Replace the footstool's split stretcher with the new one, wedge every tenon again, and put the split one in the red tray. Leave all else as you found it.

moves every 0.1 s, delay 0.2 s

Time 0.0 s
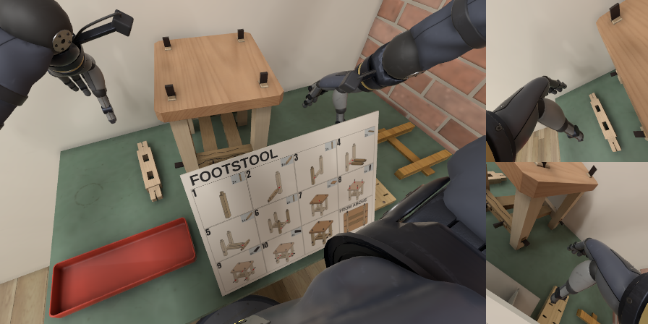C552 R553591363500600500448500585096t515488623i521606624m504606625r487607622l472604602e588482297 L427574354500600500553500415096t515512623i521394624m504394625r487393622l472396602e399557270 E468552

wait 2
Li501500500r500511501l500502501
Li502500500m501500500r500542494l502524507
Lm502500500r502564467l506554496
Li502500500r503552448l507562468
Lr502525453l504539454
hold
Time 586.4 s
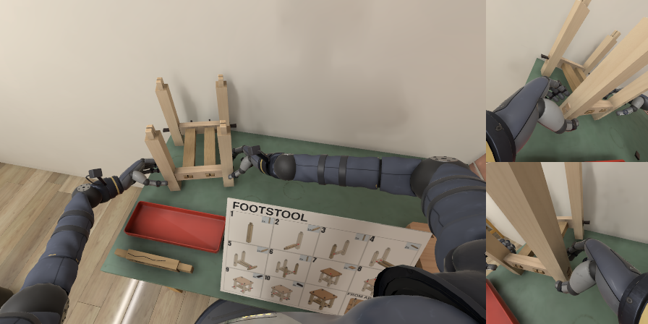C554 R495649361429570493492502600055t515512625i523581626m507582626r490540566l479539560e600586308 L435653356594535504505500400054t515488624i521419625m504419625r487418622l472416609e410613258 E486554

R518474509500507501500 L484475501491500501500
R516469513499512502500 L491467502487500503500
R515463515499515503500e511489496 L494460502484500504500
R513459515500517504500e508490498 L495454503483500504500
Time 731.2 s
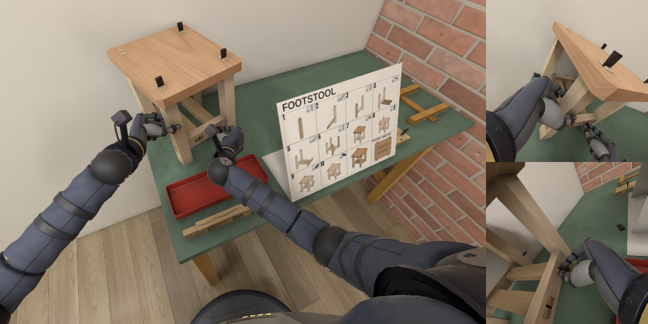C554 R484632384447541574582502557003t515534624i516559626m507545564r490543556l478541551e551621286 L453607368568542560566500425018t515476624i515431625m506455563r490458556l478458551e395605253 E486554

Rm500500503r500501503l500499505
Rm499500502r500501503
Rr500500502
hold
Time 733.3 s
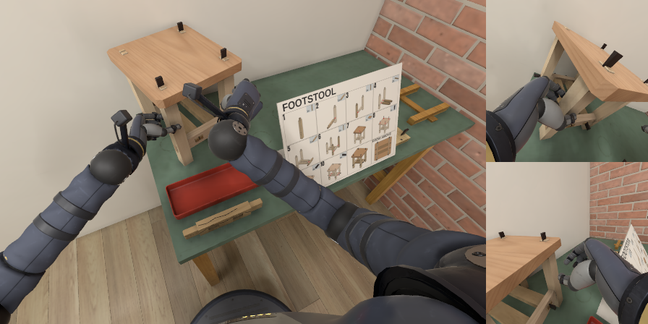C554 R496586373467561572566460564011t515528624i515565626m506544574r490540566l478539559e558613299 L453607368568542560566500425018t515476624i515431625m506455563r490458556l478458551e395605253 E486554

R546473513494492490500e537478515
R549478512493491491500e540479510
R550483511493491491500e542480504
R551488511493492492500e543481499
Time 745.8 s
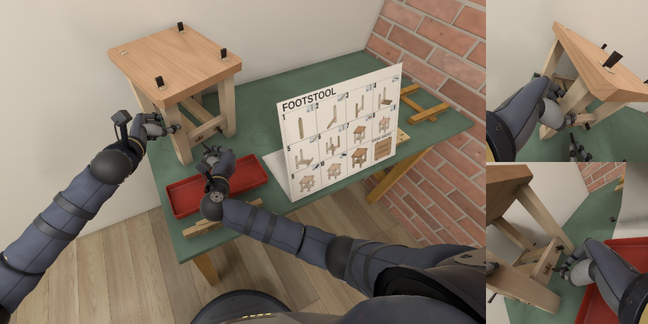C554 R477634365442533574578498562000t515536624i516552626m506545563r490543556l478542551e557623282 L453607367568542560566500425018t515476624i515431625m506455563r490457556l478458551e395605253 E486554

hold
hold
R498499502500501501500
R497499503499502502500
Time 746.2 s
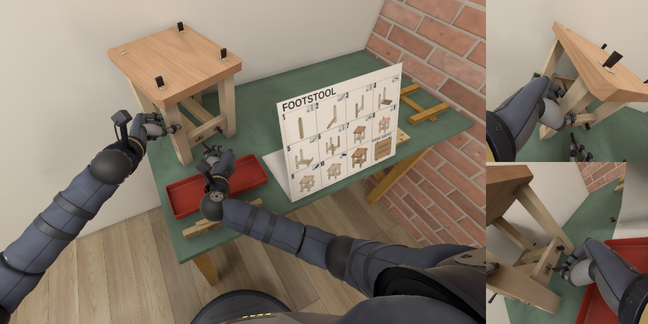C554 R477633365441533574578498562000t515537624i516553625m506545563r490543556l478542551e557623282 L453607367568542560566500425018t515476624i515431625m506455563r490457556l478458551e395605253 E486554

R497499504499503502500
R497499504499503502500
R497499504499502502500
R497500503
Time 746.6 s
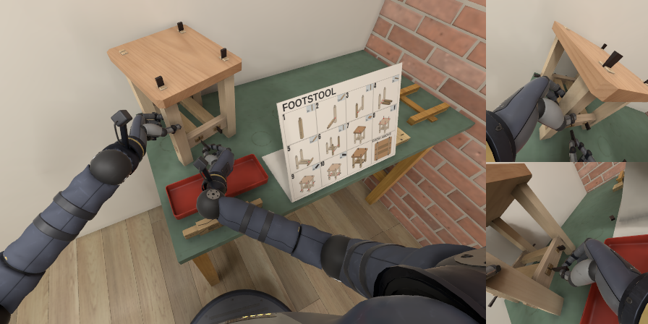C554 R476633367443532576580500560000t515537624i516553625m506545563r490543556l478542551e555623282 L453607367568542560566500425018t515476624i515431625m506455563r490457556l478458551e395605253 E486554

R497500503500501500500
R497500503
R497500503
R498499503499500500500
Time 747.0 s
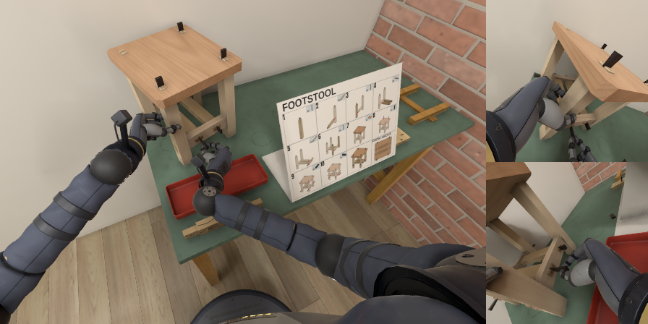C554 R474633368444532577581502559000t515537624i516553625m506545563r490543556l478542551e552622283 L453607367568542560566500425018t515476624i515431625m506455563r490457556l478458551e395605253 E486554

R498498503497500498500
R497497503496500496500
R496495503494500494500
R497495503492500494500e493495509
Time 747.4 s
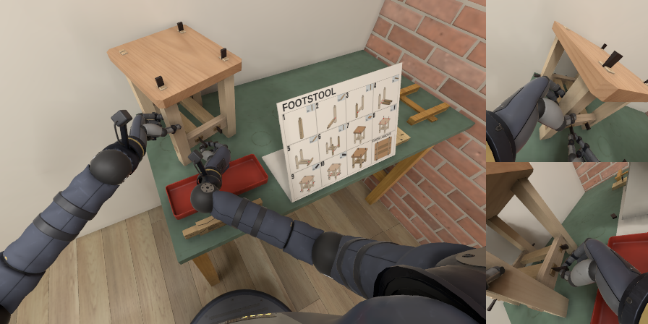C554 R473633369445535576581502558000t515537624i516553625m506545563r490543556l478542551e550622283 L453607367568542560566500425018t515476624i515431625m506455563r490457556l478458551e395605253 E486554

R498496502495500496500
hold
hold
hold
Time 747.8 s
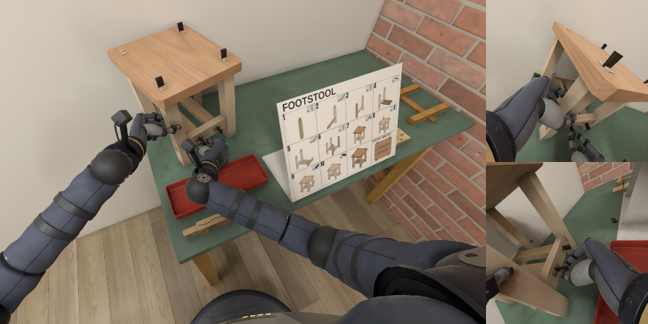C554 R472632370448544573581501558000t515537624i516553625m506545563r490543556l478542551e548620286 L453607367568542560566500425018t515476624i515431625m506455563r490457556l478458551e395605253 E486554

hold
hold
R501501499
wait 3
R498499502t502515494i503484494m500499502r500500501l500499501
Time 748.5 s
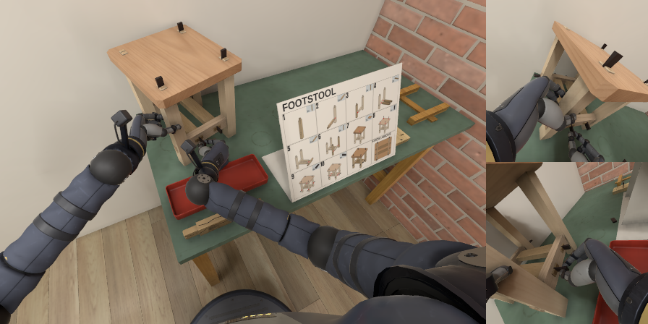C554 R472632370448544573581501558000t515537624i516553625m506545563r490543556l478542551e548621286 L453607367568542560566500425018t515476624i515431625m506455563r490457556l478458551e395605253 E486554

R496499503t504526488i505473487
R496500504t505532483i507467481m500500501
R497500503i506467481m500500499l501501499
R498499503t505532484r500500499
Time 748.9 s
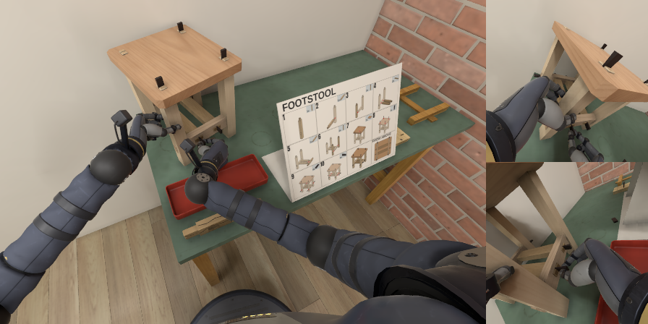C554 R471632371448544573581501558000t516538624i517553626m506544565r490543557l478541552e547620287 L453607367568542560566500425018t515476624i515431625m506455563r490457556l478458551e395605253 E486554

R498499503t505531484m500500499
R497500503i507467481
R497500503
R497500503
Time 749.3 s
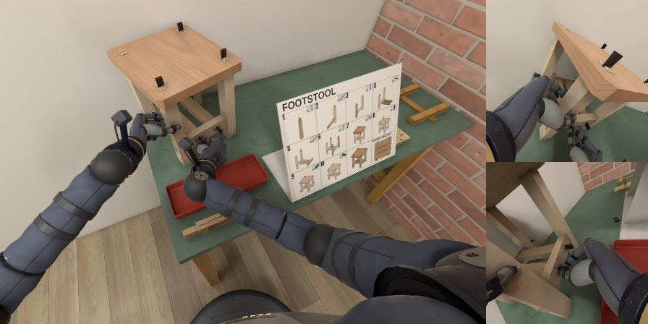C554 R471632372448544573581501558000t515538623i517552625m506545563r490543556l478542551e546620287 L453607368568542560567500425018t515476624i515431625m506455563r490457556l478458551e395605253 E486554

hold
hold
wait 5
R500500500
hold
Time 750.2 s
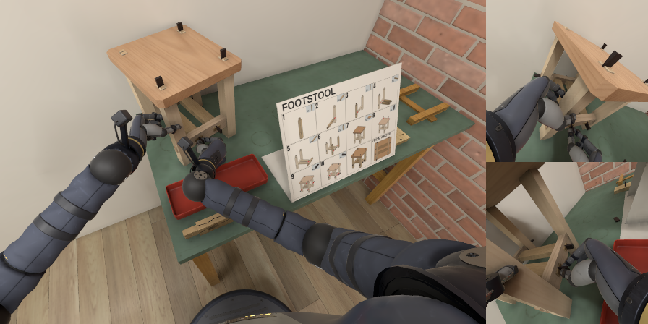C554 R470632373448544573581501558000t515539623i516552626m506545563r490543556l478542551e545620288 L453607368568542561567500425018t515476624i515431625m506455563r490457556l478458551e395605254 E486554

hold
R499500501
R500500500
hold
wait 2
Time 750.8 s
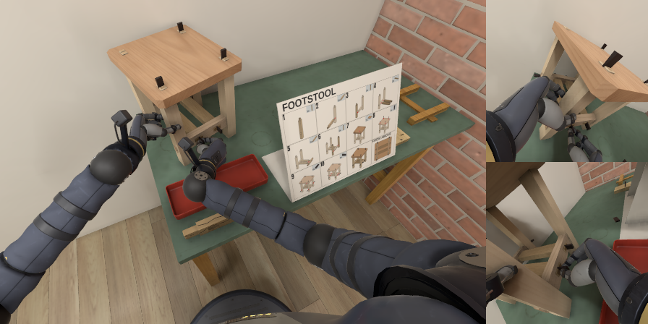C554 R471632372448544573581501558000t515539623i516552626m506545563r490543556l478542551e546620287 L453607368568542560566500425018t515476624i515431625m506455563r490457556l478458551e395605253 E486554

hold
Rt503518493i504480491
Rt500502499i500498499
Rt500499500i500501500
Rt500498500i500503500
Rt500497500i499503500
Rt500493500i499509499m500500502r500499502l500499501
Rt501491500i499510499l500498504
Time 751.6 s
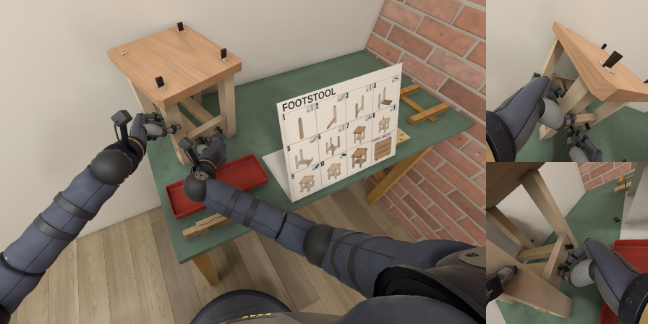C554 R471632372447544573581501558000t515536624i516555626m506545563r490543556l478542551e546620287 L453607367568542560566500425018t515476624i515431625m506455563r490457556l478458551e395605253 E486554

Rt500494501i499508500m500499507r500498506l500499503
Rt500498501m500500505r500499504l501499505 Lt503474492
Rm500501504l500500503
Rt500501500m500501503r500500502l500500503
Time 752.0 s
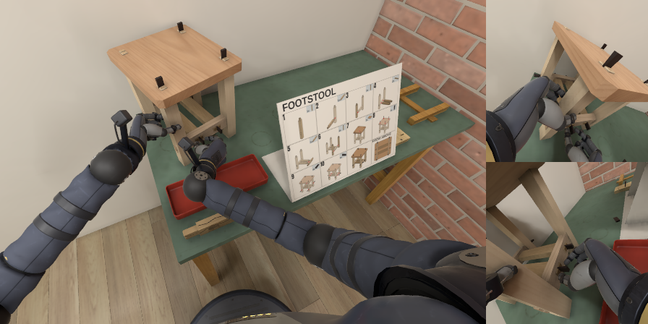C554 R471632372447544573581501558012t515528624i515565625m506544568r490541560l478540554e546620287 L453607367568542560566500425018t515476624i515431625m506455563r490457556l478458551e395605253 E486554

Rr500500502l500500502
Rm500500502r500500502
Rm500500502r500500502
Rr500500502l501500501
Lt501485496i502517495
Rm500499501 Lt500499500i500502500
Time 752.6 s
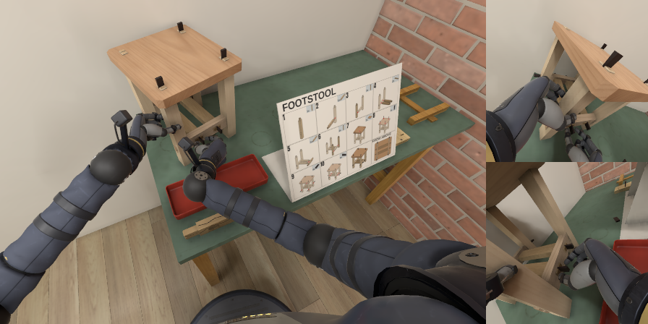C554 R471632372447544573581501558011t515529624i515565626m506545573r490541565l479540559e546620287 L453607367568542560566500425018t515476624i515431625m506455563r490457556l478458551e395605253 E486554

Rr500500501l500499501 Lt500501500i500499500
Rm500499501 Lt500502500i500498500
Lt500503500i500497500
Lt500507500i500494500m500501502r500501502l500501501
Lt500511500i501488500m500501506r500503503l500501504
Lt500509500i500491500m500502507r500502506l501503504
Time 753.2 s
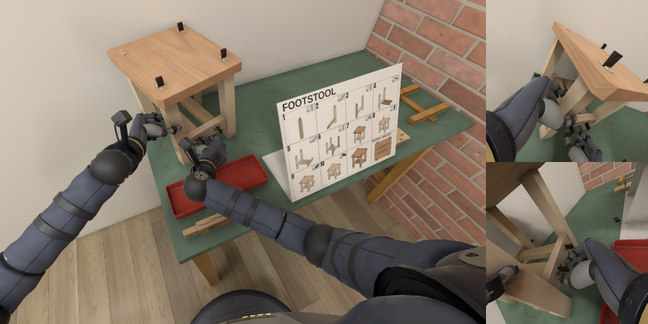C554 R471632372447544573581501558010t515529624i515565626m506543574r490540566l479539560e546620287 L453607367568542560566500425022t515479624i515428626m506455563r490457556l478458551e395605253 E486554

Lt500505500m500501507r500501504l501501505
Lm500500506r500500503
Lr500500502l500500503
Lr500500502
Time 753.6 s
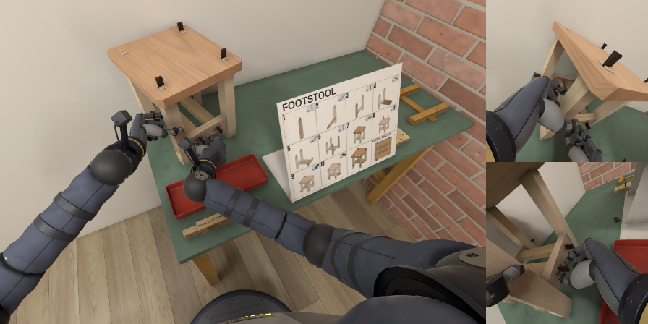C554 R471632372447544573581501558010t515529624i515565626m506543574r490540566l479539560e546620287 L453607367568542560566500425036t515489624i515418626m506457570r490460561l478461555e395605253 E486554

Lr500500502l500500502
Lm500500501r500500502
Lr500500502l501500501
R503500496 L496497496r500500502
R510499489 L488492489
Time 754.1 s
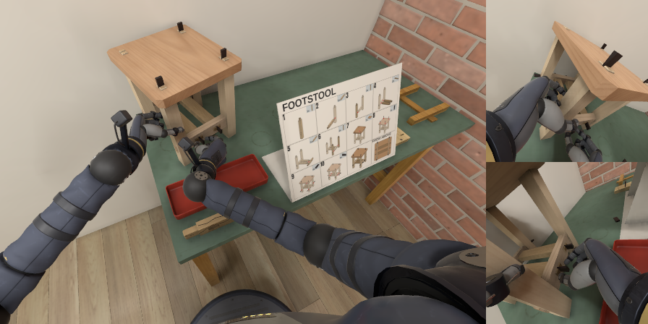C554 R471632372447544573581501558010t515529624i515565626m506543574r490540566l479539560e546620287 L453607367568542560566500425037t515489624i515418626m506456574r490460564l478461559e395605253 E486554

R515496484499499499500 L481488483
R517490483498498497500 L478486480
R515480488497496495500 L478484481498503502500
R513468496497493492500e517495512 L479481484495507505500
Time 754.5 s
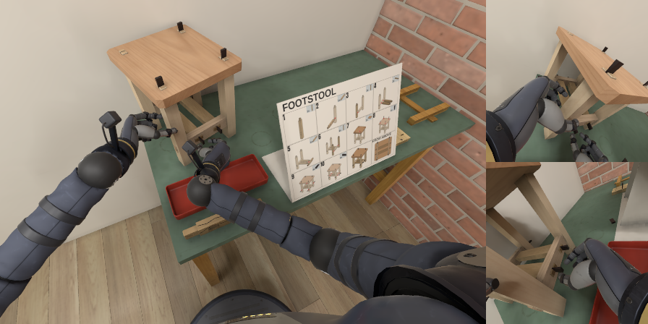C554 R474631368447545572581501559010t515529624i515565626m506543574r490540566l479539560e550621285 L449604363568542560566500425037t515489624i515418626m506456574r490460566l479461559e391602249 E486554

R511457502497490491500e517490521 L479478487493510508500
R510453503498488492500e516488523 L479477488492512510500
R510452503499487494500e516487522 L478476488492514511500
R510451503501487495500e517485523 L478475488492514511500
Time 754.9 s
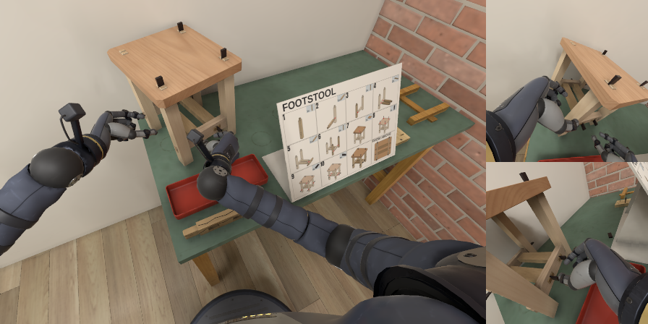C554 R480619365446554565575495566010t515529624i515565626m506543574r490540566l479539560e558620288 L440596356569550552560500420037t515489624i515418626m506456574r490460566l479461559e378589245 E486554

R511451505502486496500e520482524 L479475488492514511500
R513453508501485497500e523479524 L480476488492514510500
R517456512501484497500e527476524 L481477488493514510500
R522460516500484495500e531472524 L484479489493513509500
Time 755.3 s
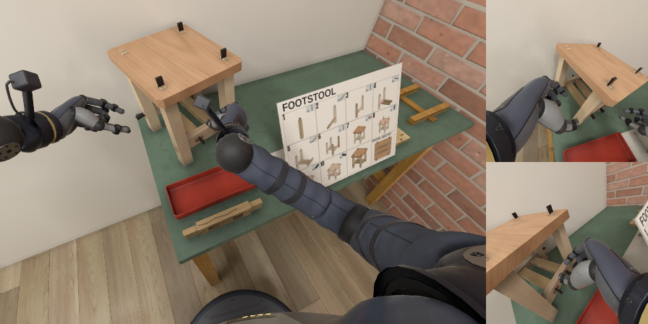C554 R484598366439558554560489580010t515529624i515565626m506543574r490540566l479539560e565614298 L430587350568566532544498410037t515489624i515418626m506456574r490460566l479461559e369570243 E486554

R528467519499484493500 L489484492495509506500
R535477522499485494500 L495492496497505503500
R538488522499487496500
R537494518499489500500
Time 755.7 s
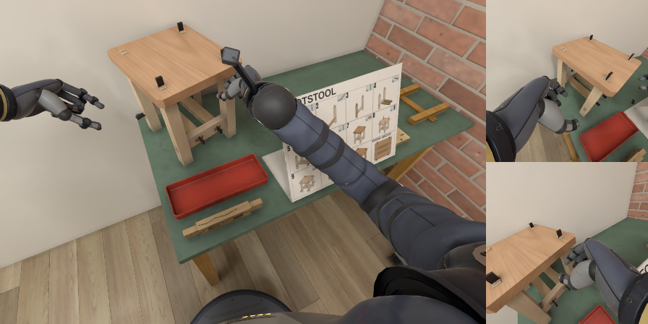C554 R493582372432563538539486591010t515529624i515565626m506543574r490540566l479539560e578602308 L423578345563576514528494404037t515489624i515418626m506456574r490460566l479461559e367562243 E486554

R533498513499491503500 L500500500
R528501509499492505500e532490486
R520500505500494505500e524492488
R510500503
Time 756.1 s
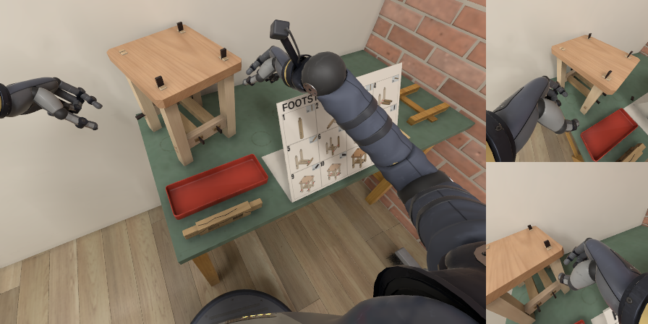C554 R508578379428565526522487597010t515529624i515565626m506543574r490540566l479539560e594595306 L423578345563577512526493404037t515489624i515418626m506456574r490460566l479461559e367562243 E486554

hold
hold
hold
hold
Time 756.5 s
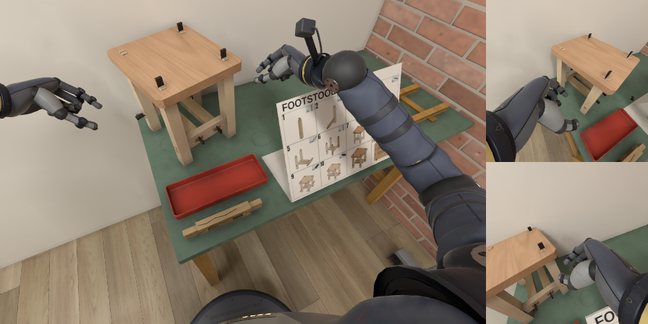C554 R513578381424561522518487598010t515529624i515565626m506543574r490540566l479539560e601593303 L423578345563577512526493404037t515489624i515418626m506456574r490460566l479461559e367562243 E486554

hold
L501500500
hold
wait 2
R500498499 L500498500
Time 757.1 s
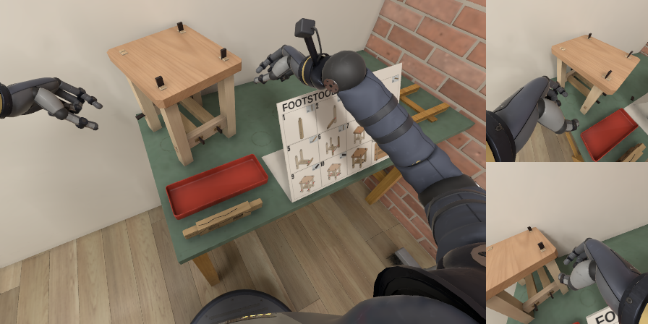C554 R513578381424561522518488598010t515529624i515565626m506543574r490540566l479539560e601593303 L423578345563577512526493404037t515489624i515418626m506456574r490460566l479461559e367562244 E486554

R500494499e501493500 L500493500e500492500
R500486500e501485500 L500486500e500484500
R501479500e500479500 L500479500e500479500
R501474500e499477502 L500474500e500478500
R500473500e499477503 L500473500e500478501
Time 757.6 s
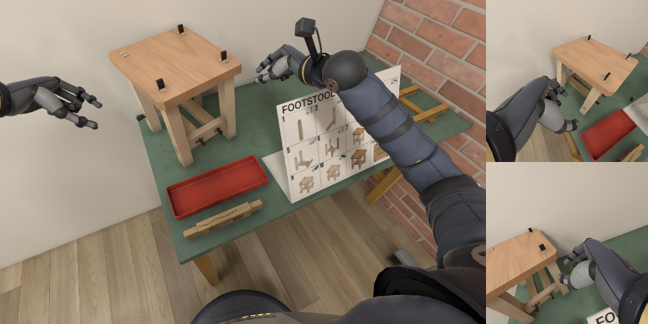C554 R513578381424561522518488598010t515529624i515565626m506543574r490540566l479539560e601592303 L423578345563577512526493404037t515489624i515418626m506456574r490460566l479461559e367561244 E486554

R500478500e499479501 L500478500e500479500
R500480500e500479500 L500480500e500479499
R500480499e500479500 L500480500e500479499
R500479499e500479500 L500479499e500480500
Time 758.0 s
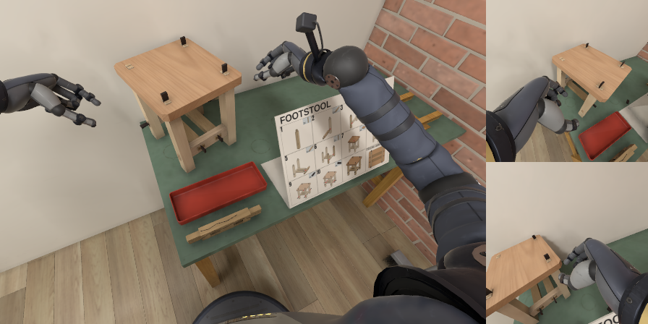C554 R513576381424561522518487598010t515529624i515565626m506543574r490540566l479539560e600592303 L423576345563577512526493404037t515489624i515418626m506456574r490460566l479461559e367561244 E486554

R500480500e500479500 L500480500e500480499
R500479500e500479500 L500479500e500479500
R500480500e500480500 L500480500e500479499
R500485500e500482498 L500485500e500481498
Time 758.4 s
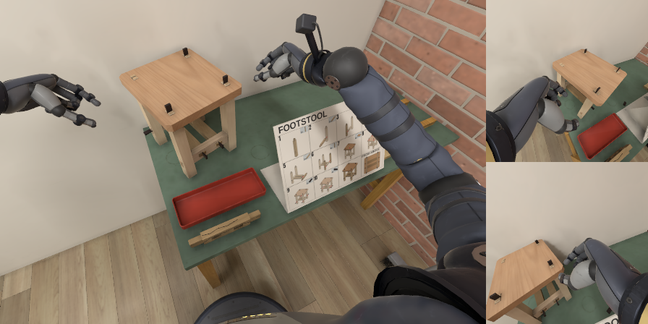C554 R513577381424561522518488598010t515529624i515565626m506543574r490540566l479539560e601592303 L423577345563577512526493404037t515489624i515418626m506456574r490460566l479461559e367561244 E486554

R500492500e500488497 L500492500e500488498
hold
hold
hold
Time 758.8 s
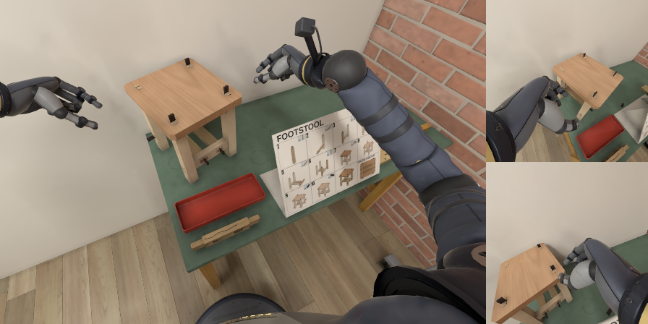C554 R513578381424561522518487598010t515529624i515565626m506543574r490540566l479539560e601593303 L423578345563577512526493404037t515489624i515418626m506456574r490460566l479461559e367562244 E486554

L501499500
hold
B500500497
B500500490
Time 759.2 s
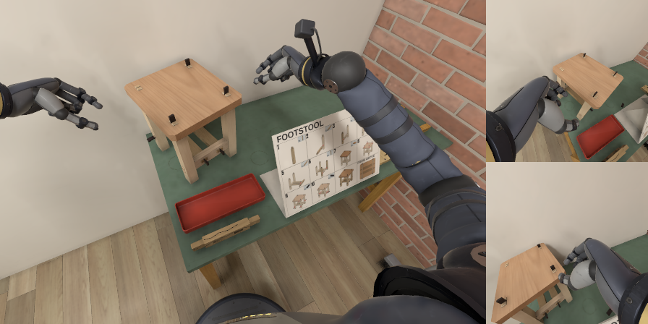C554 R513579381424561522518488598010t515529624i515565626m506543574r490540566l479539560e601593302 L423579345563577512526493404037t515489624i515418626m506456574r490460566l479461559e367562243 E486554

B500500480
R502500500 B500500469
B500500460
L502499501 B500500452
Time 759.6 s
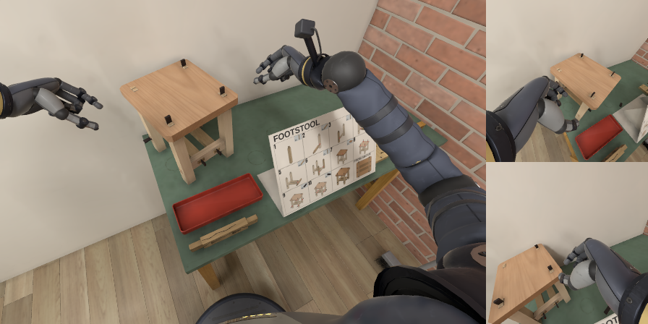C554 R513578381424561522518487598010t515529624i515565626m506543574r490540566l479539560e601593303 L423579345563577512526493404037t515489624i515418626m506456574r490460566l479461559e368562244 E486554

B500500444
R501500500 L501500500 B500500437
L501500500 B500500431
B500500427
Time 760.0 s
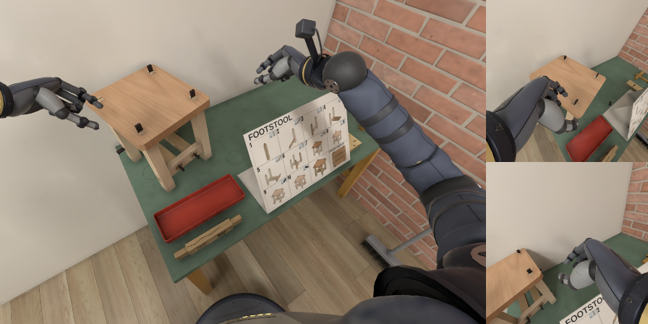C554 R513578381424561522518487598010t515529624i515565626m506543574r490540566l479539560e601593302 L423578345563577512526493404037t515489624i515418626m506456574r490460566l479461559e368562244 E486554

B500500423
B500500420
R501499499 B500500417
B500500417
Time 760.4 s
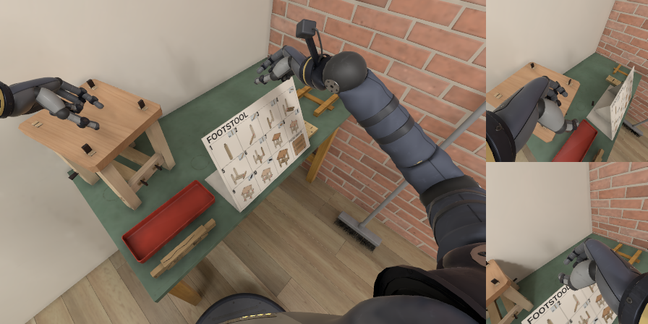C554 R513579381424561522518488598010t515529624i515565626m506543574r490540566l479539560e601593302 L423579345563577512526493404037t515489624i515418626m506456574r490460566l479461559e368562244 E486554

B500500418
B500500420
B500500422
B500500427
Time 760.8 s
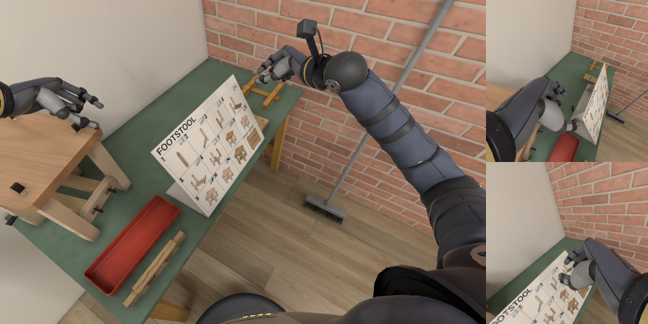C554 R514578381424561522518488598010t515529624i515565626m506543574r490540566l479539560e601593302 L423578345563577512526493404037t515489624i515418626m506456574r490460566l479461559e367562244 E486554

B500500432
R499500500 B500500439
B500500446
B500500454
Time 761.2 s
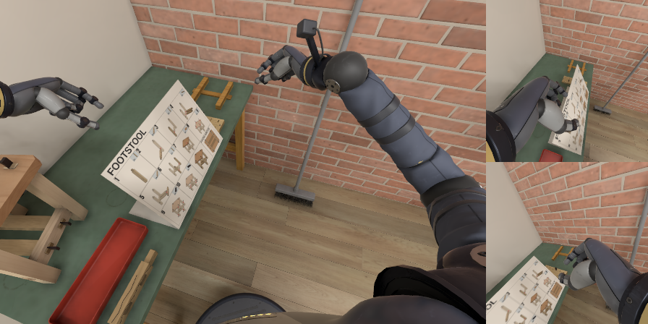C554 R514578381424561522518488598010t515529624i515565626m506543574r490540566l479539560e601593302 L423578345563577512526493404037t515489624i515418626m506456574r490460566l479461559e367562244 E486554

L499500499 B500500462
B500500471
R499500499 L499500499 B500500481
R498500500 B500500491
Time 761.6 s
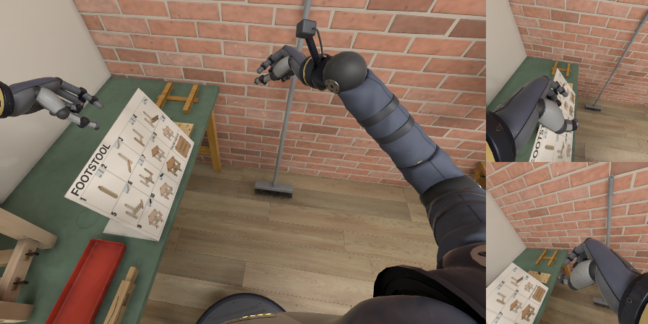C554 R513579381424561522518488598010t515529624i515565626m506543574r490540566l479539560e601593302 L423578345563577512526493404037t515489624i515418626m506456574r490460566l479461559e367562244 E486554

L498500499 B503500499
R498499500 B512500503
B523500506
B534500509
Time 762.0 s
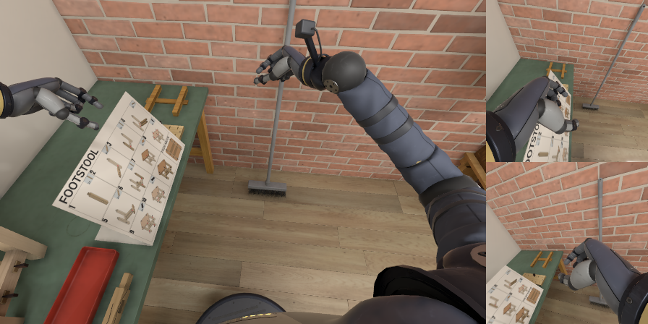C554 R513578381424561522518487598010t515529624i515565626m506543574r490540566l479539560e600593303 L423578345563577512526493404037t515489624i515418626m506456574r490460566l479461559e367562244 E486554

B544500511
B552501513
L499501502500500500500 B558501515
L499500500 B563501515
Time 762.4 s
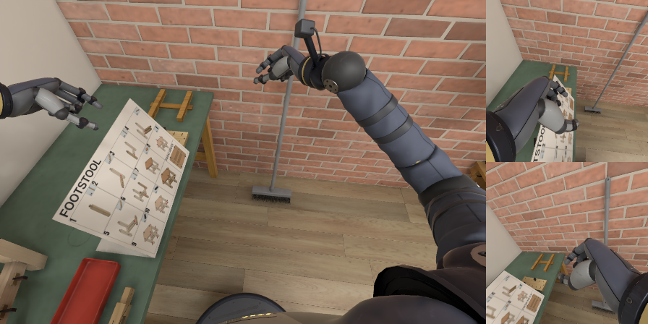C553 R513578381424561522518487598010t515529624i515565626m506543574r490540566l479539560e600593303 L423578345563577512526493404037t515489624i515418626m506456574r490460566l479461559e367562244 E486554

B567501514
B569501516
B568501516
B565501515
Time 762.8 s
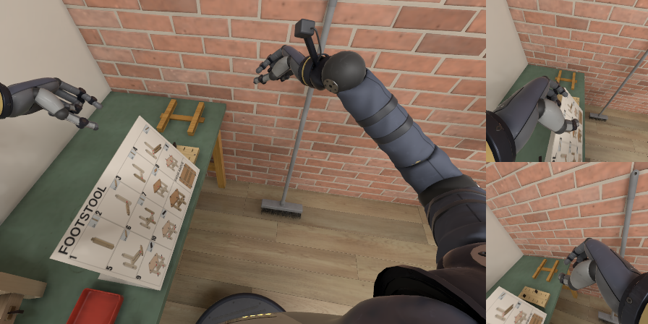C553 R513578381424561522518487598010t515529624i515565626m506543574r490540566l479539560e601593303 L423578345563577512526494404037t515489624i515418626m506456574r490460566l479461559e367562244 E486554

R500499498 B560501514
B554501512
B547501510
B538500508
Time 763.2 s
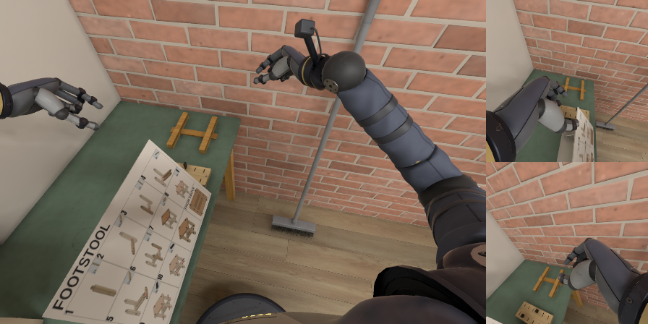C554 R513579381424561522518488598010t515529624i515565626m506543574r490540566l479539560e601593302 L423579344563577512526493404037t515489624i515418626m506456574r490460566l479461559e368562243 E486554

B527500505
B516500504
B506500501
B501500490
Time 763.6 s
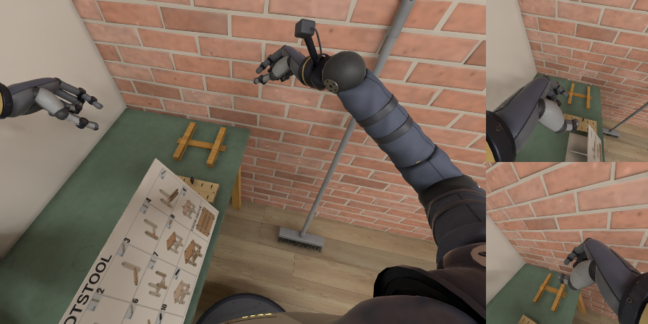C554 R513579380424562521518488598010t515529624i515565626m506543574r490540566l479539560e601593301 L423579344563577512526493404037t515489624i515418626m506456574r490460566l479461559e368562242 E486554

B499500474
R502500500 L502500501 B500500458
B500500445
R503501502 L503500503 B500500435
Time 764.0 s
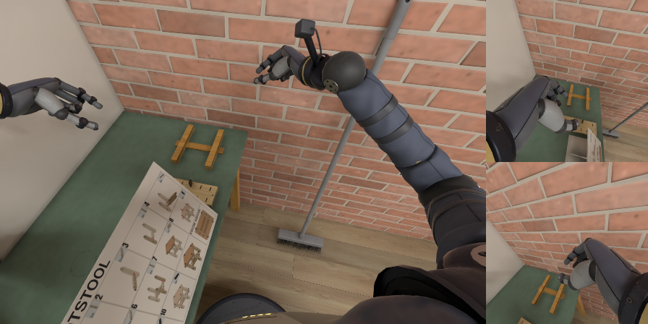C553 R513578381424561522518487598010t515529624i515565626m506543574r490540566l479539560e601593303 L423578345563577512526494404037t515489624i515418626m506456574r490460566l479461559e368562244 E486554

B500500430
R502499498 B500500428
B500500431
B500500437
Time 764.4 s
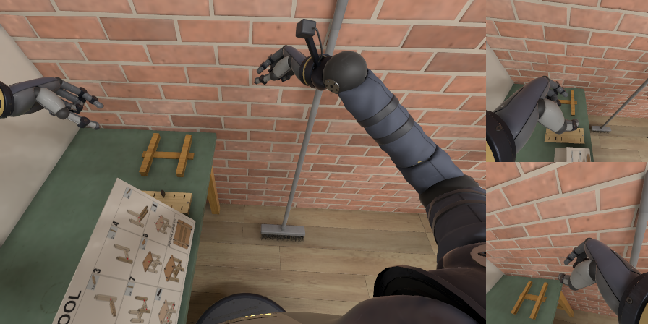C554 R513579381424561522518488598010t515529624i515565626m506543574r490540566l479539560e601593302 L423578345563577512526493404037t515489624i515418626m506456574r490460566l479461559e368562244 E486554

B500500448
R498500500 B500500460
L498500498 B500500476
R498499499
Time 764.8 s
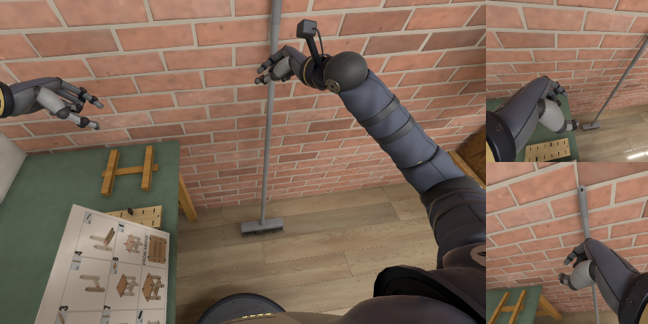C554 R514579381424561522518488598010t515529624i515565626m506543574r490540566l479539560e601593302 L423578345563577512526493404037t515489624i515418626m506456574r490460566l479461559e367562244 E486554

R497499500
L498500499
hold
hold
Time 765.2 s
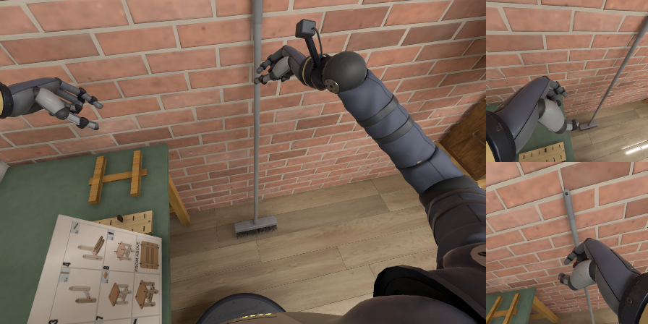C554 R513578381424561522518487598010t515529624i515565626m506543574r490540566l479539560e601593303 L423578345563577512526493404037t515489624i515418626m506456574r490460566l479461559e367562244 E486554

hold
hold
R500500499
hold
